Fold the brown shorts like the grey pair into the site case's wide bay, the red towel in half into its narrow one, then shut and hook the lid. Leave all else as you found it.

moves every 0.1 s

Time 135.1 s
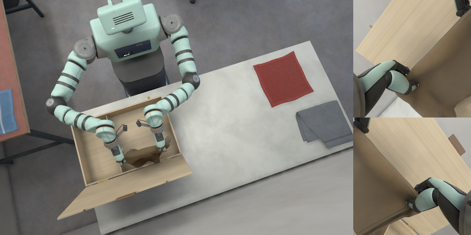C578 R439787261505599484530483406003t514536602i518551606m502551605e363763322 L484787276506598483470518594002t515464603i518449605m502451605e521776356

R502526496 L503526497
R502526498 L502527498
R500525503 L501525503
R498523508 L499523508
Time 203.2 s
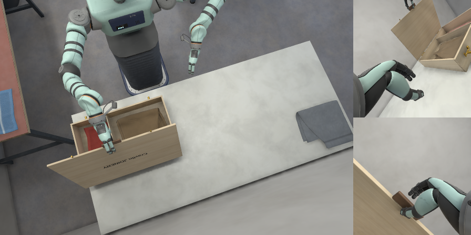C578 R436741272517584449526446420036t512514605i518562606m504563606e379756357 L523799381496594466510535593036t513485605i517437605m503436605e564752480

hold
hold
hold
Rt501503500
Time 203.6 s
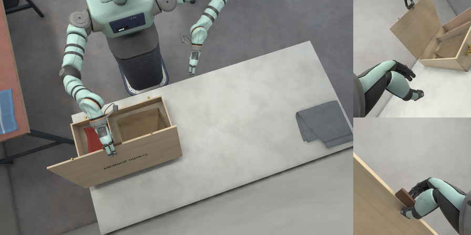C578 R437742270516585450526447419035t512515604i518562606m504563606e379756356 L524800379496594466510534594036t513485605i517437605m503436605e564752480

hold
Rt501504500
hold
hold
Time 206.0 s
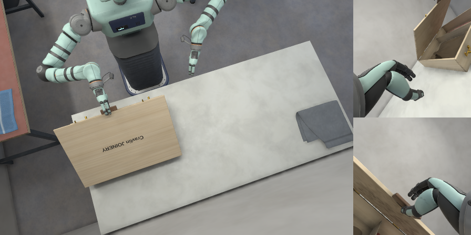C578 R421775318522572434522431432027t513518605i518558605m504558605e336782370 L524799380496594466510534594036t513485605i517437605m503436605e564752480

R493526520497500499500t499510498
R493526519496500498500
R494527517495500498500e489518514
R494528516495500499500e491517514
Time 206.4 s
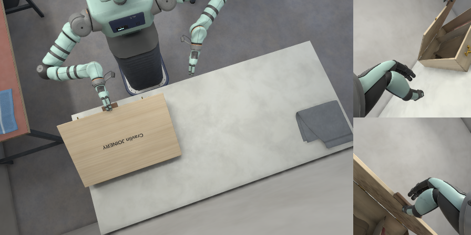C578 R419787326523567429521426436025t512521604i518558605m504558605e331791377 L524799380496594466510534594036t513485605i517437605m503436605e564752480

R495528515496500499500e492519515
R495529513496500498500e494521516
R495530512496500498500e495520516
R496531511496500499500e496519515
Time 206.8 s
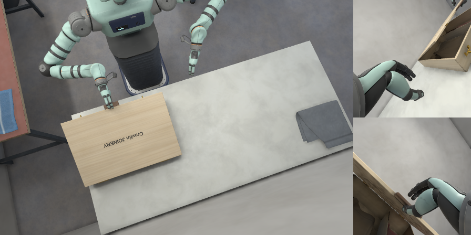C578 R417801331525562425519421441025t512521604i518558605m504558605e327799384 L524799380496594466510534594036t513485605i517437605m503436605e564752480

R497530510496500499500e497518515
R497527508497500499500t500507499e498516513
R498521505497500499500e499512509
R499513503e500507505
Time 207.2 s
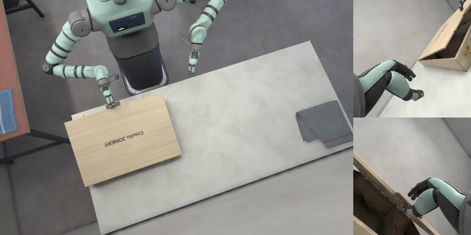C578 R416813334526557422518418445025t512521605i518558605m504558605e326807390 L524799380496594466510534594036t513485605i517437605m503436605e564752480

R499505502
Rt501507498
R500497500
hold
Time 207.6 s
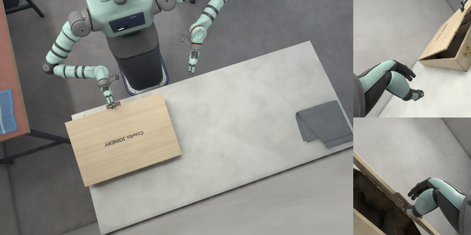C578 R416814334526557422518418445025t512521604i518558605m504558605e326807390 L524799380496594466510534594036t513485605i517437605m503436605e564752480

R500498501t501506499
R499501502
R499505502499500500500
R499509502
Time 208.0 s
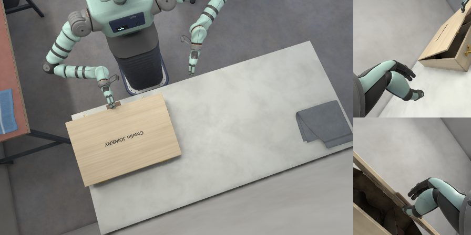C578 R416816334526557422518418446025t513521604i518558605m504558605e326808391 L524799380496594466510534594036t513485605i517437605m503436605e564752480

R499511503498500499500
R499511503
R499511502499500500500
R500512502499500500500
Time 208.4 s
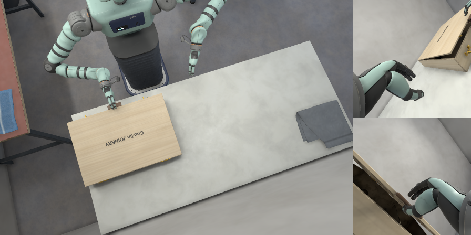C578 R416821335526555421517416448025t513521604i518558605m504558605e326811394 L524799380496594466510534594036t513485605i517437605m503436605e564752480

R500512502e502504502
R499511502499500500500e502503501
R499511501e502504502
R500511501t501506499e502505503
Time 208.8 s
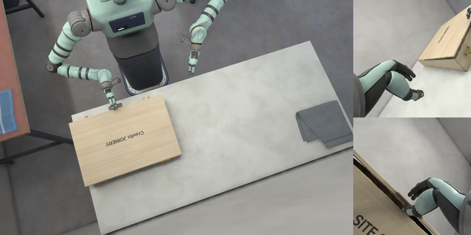C578 R415827335526554420517416449025t513521604i518558605m504558605e327813395 L524800380496594466510534594036t513485605i517437605m503436605e564752480

R500510502499500499500e502505503
R500507502
R499503501
hold
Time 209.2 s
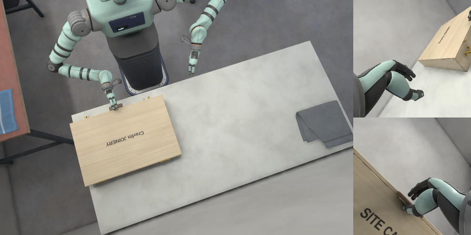C578 R415831336527552419516415450022t513524604i518558605m504558605e327815396 L524799380496594466510534594036t513485605i517437605m503436605e564752480

R500499501t501503500
R500499501t501502500
Rt501501500
R498498504t500499500i500501500 L496500501500501499500
R494498511 L489505500500503497500
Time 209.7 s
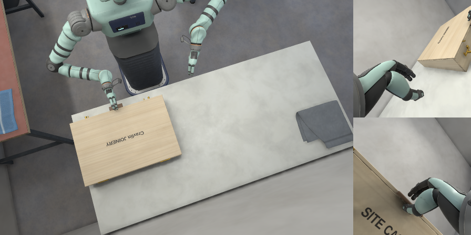C578 R415831336527553419516415450022t513524604i518558605m504558605e327815397 L523800380496594466511534593036t513485605i517437605m503436605e564752479

R490497519t500497500i500502500m500502500 L480510498500506494500
R486497524t500496500 L471515496500509491500
R484497521500499502500t499496500e484487510 L466517495500511489500m500501500
R485497511500496507500 L465517494499511489500
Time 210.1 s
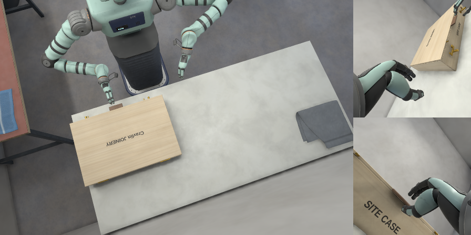C578 R410830345527553420518415450027t513520604i518560605m504560605e321812402 L512806378504594466526532591036t513485605i517437605m503436605e567763468

R484498503500494511500 L466518493498510489500t500499500i500501500m500501500
R481498499500493513500t500499500 L465518493497509489500
R478497498500493513500 L466517494497509489500m500501500
R476497497501493513500 L467517495497510489500
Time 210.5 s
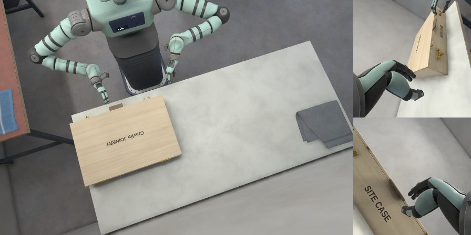C578 R400830345524559423541422453029t513519604i518560605m504560605e313796401 L495816374516590460547528584034t513484605i517437605m503438605e564779451

R475497496501492514500 L468517495497510489500t500499500i500501500m500501500
R475498494500492514500 L470516494497510489500
R476498494500493514500t500499500i500501500m500501500 L472515494497510489500m500501500e483518470
R477498494500493514500 L474514495497509489500
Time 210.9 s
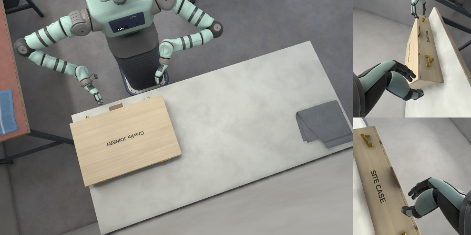C578 R389830342519564426562433458030t513518604i518560605m504561605e309775402 L482824371525585453563522574033t513483605i517438605m503439605e557790436

R479498494500492513500 L478512496497509490500t500499500i500501500
R482498495499492513500 L481510496497509491500
R485498496497492512500 L483510496496508492500
R486499496495491511500 L484509497496507493500
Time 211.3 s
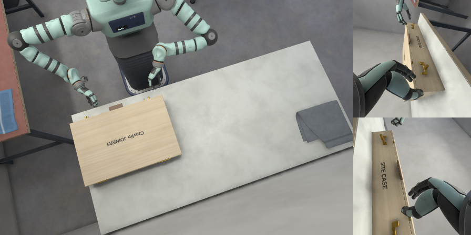C578 R381830340516566426578446469031t513518604i518561605m504561605e309762403 L474829369530578445575516564031t513483605i517439605m503439605e550796428

R486501497494490510500 L485509497496507494500
R486502497494490510500 L486509497496507495500
R487502497495490511500 L486508497496506495500
R488502496494490511500 L486508497496506494500
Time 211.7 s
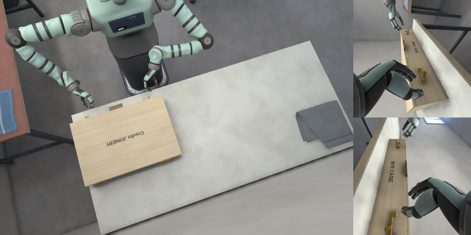C578 R376831338518563424588456484031t513518604i518561605m504561605e310757404 L468832367531573439581514557031t513483605i517439605m503439605e545800425

R488503496494490510500 L487508497496507494500
R488504496495490510500 L489507497496507495500
R489505496494490511500 L490506498496506495500e493500493
R490506497494490511500 L491506498496506494500
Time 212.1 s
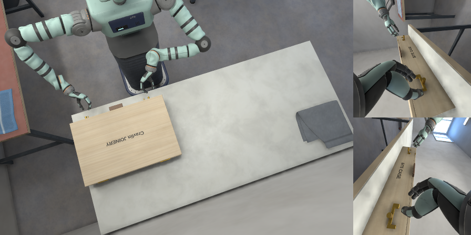C578 R370834335520558421596472504031t513518604i518561605m504561605e310756404 L462836365530565430588509546031t513483605i517439605m503439605e542801421

R491506497494489510500 L491506498495507494500
R491506496494490510500 L493505498495507495500
R492506496495490511500 L495504498496506495500
R494506496495490511500 L496503499496506494500
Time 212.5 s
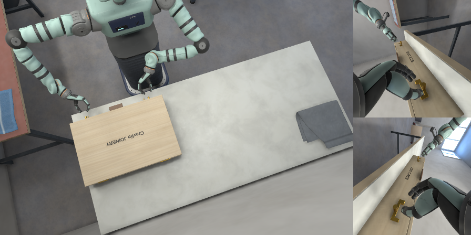C578 R366837333524555420597489522031t513518604i518561605m504561605e310758404 L459839363528557423593504537031t513483605i517439605m503439605e539801419

R495506496495491509500 L497502499496506495500
R497505498496493507500 L499501500497505496500
R498502499497495505500
L501499501499501499500
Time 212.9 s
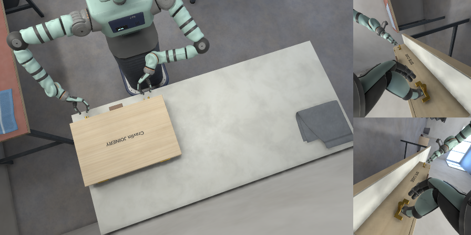C578 R364840332527553420595500531031t513518604i518561605m504561605e310760403 L458840362527553419595500531031t513483605i517439605m503439605e539800418

R501498501
hold
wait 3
R501497502 L501498501
L502498502
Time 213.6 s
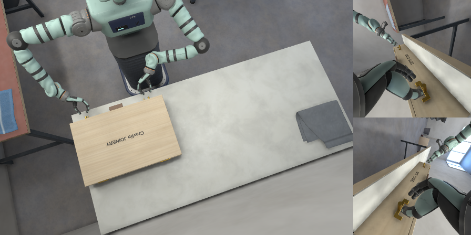C578 R364840332527553420595499531031t513518604i518561605m504561605e310760403 L458840362526553419595500531031t513483605i517439605m503439605e539800419

R501498502
hold
hold
R502502497t500501500i500499500m500498500 L502502496t500498500i500501500m500502500
R504505492t500505500i500497500 L503506492t500497500i500503500m500503500
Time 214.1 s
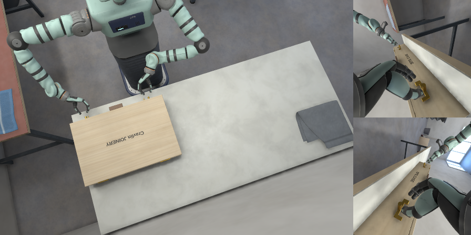C578 R365840332527553420595500531031t513518604i518561605m504561605e310761402 L458840362526553419595500531031t513483605i517439605m503439605e540800419

R504506490t500501500i500499500m500498500 L504507491t500492498i500505499m500502499
R503507490t500505499i500497499m500498499 L504507491t500497500i500502500m500502500
R503507491t501516496i500489498m500493498 L504507491t500495499i500503500
R503505492t500500501i500499500m499500500 L503506492t501489497i500507498m500504499
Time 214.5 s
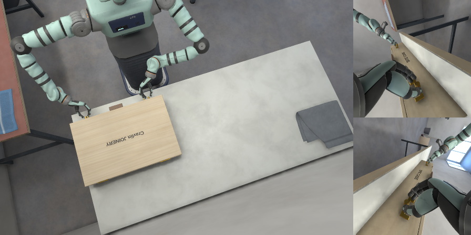C578 R366844326527553420595499531019t513525603i518556604m504557604e310768400 L460844357526553419595500531022t513477604i517443605m503442605e539801419

R502502495t501509498i500495499m500496499e502504494 L503503495t500499500i500501500m500501500
Rt500494502i500504501m500501501 Lt499504501e499496497
Lt499507502
Rt499493501 Lt500504501
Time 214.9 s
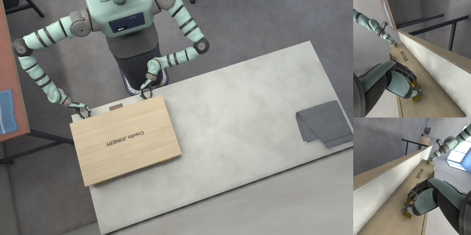C578 R367845324527553420595499531019t513525604i518556605m503556605e311769398 L461845355526553419595500531020t513477604i517444605m503443605e539800418

Rt500497500 L500499502
hold
Rt500506500i500497500m500495500 Lt500493500i500505500m500505500
Rt500505500
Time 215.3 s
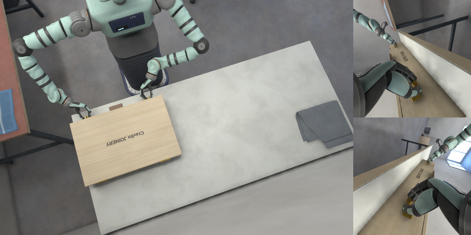C578 R367845324527553420595499531021t513523604i518556605m503555605e311769398 L461845356526553419595500531020t513477605i517445605m503444605e539800418

Rt500505500i500496500m500495500 Li500505500m500505500
Rt500504500i500496500m500495500 Lt500494500i500505500m500505500
Rt500504500m500495500 Lt500495500i500505500m500505500
Rt500504500i500496500m500495500 Lt500499500i500505500m500505500
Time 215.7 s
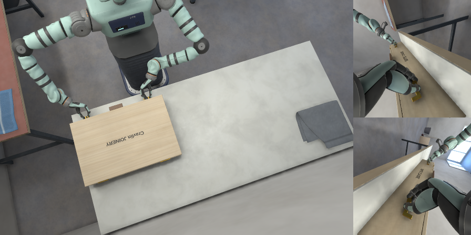C578 R366845324527553420595499531009t513528605i518551605m503548606e311769398 L461845356526553419595500531007t513471605i517451606m503451606e539800418

Rt500499500i500496500m500499500 Lt500496498i500502499m500501499
Lt501490497i500505498m500502499
Ri500496500m500500499 Lt501485495i500508497m500503498
Rt500507498i500498499m500497499 Lt501484495i500509497m500504498
Rt501512497i499496498m500495498 Lm501505498
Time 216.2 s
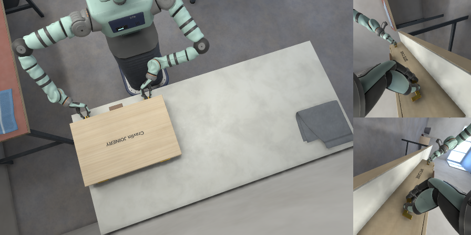C578 R367845324527553420595500531007t513528604i518548605m503548605e311769398 L461845356526553419595500531004t513469605i518453605m503451605e539800418

Ri499496498
Ri499495498
Ri500495498
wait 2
R500496502 L500497501
R499494501 L501494501
R499492501 L501491502
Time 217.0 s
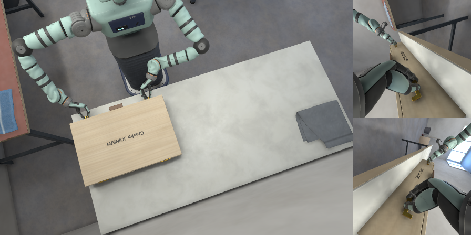C578 R366845324527553420595499531006t513530604i518548605m503548605e311768398 L461845356526553419595500531005t513469605i519453605m504451605e539800418

R499489502t500511497i499493498m501495498 L501489502500500500500
R501488502t500512496i499492497m501494498 L500488501
R501488502t500513496 L498488501
R502490502t500514495m500496498 L498489500
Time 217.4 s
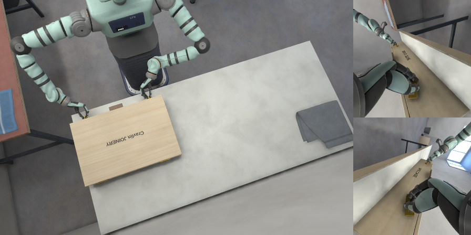C578 R366841324527553420595500531005t513529605i518549605m504546605e311765399 L461842356527553420595499531005t512469605i519453606m504451605e540797417

R502493502 L498491500t504485494i498508496
Rm500499499
hold
hold
hold
